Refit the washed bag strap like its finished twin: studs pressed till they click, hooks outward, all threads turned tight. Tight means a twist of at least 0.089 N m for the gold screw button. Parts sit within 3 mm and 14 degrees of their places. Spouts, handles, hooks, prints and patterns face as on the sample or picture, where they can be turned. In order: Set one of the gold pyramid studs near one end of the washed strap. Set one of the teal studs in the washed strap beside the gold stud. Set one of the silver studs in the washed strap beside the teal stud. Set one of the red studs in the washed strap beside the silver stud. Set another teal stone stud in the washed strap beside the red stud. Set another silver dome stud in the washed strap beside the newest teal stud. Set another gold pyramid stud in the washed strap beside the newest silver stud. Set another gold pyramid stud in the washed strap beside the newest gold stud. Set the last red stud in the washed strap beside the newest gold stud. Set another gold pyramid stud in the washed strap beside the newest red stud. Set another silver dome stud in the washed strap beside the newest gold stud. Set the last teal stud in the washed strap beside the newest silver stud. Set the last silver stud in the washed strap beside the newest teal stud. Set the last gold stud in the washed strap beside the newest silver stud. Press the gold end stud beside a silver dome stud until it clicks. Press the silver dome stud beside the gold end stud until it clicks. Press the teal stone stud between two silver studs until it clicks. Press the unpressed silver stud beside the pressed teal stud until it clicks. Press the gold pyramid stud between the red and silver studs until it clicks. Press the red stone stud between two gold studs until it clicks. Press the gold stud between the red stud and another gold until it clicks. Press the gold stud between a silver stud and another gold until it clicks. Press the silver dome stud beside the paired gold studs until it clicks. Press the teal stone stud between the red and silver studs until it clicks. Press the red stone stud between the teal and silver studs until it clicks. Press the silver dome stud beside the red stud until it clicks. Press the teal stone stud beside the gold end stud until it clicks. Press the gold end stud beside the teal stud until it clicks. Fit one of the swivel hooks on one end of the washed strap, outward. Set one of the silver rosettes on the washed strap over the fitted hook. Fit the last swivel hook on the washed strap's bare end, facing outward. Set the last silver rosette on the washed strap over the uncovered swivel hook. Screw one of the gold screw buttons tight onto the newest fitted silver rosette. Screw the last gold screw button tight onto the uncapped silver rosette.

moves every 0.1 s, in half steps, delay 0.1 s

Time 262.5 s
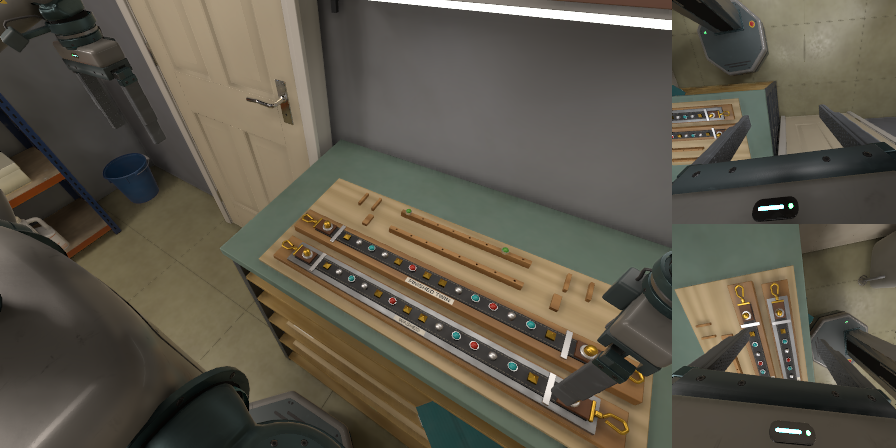C548 R584620290500600500420500440128e591574208 L396584399500600500414500551128e318550387

done
